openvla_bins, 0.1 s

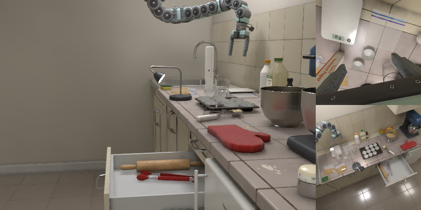R 499 -322 2295, -14 99 9, 57 16 -80, 110. Base. Camera 1236, -1 -99 -16

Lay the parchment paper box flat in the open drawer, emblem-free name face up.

125 136 131 124 136 138 255 128 128 128
